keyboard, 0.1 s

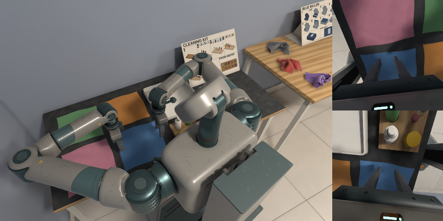R -69 948 696, -3 100 -2, 38 -1 -92, 50. L -272 947 611, 4 100 1, -39 1 92, 48. Base. Camera 1810, -3 75 66, 100 4 0

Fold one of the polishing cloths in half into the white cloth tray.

R> a1 f7 s1 L> d1 f8
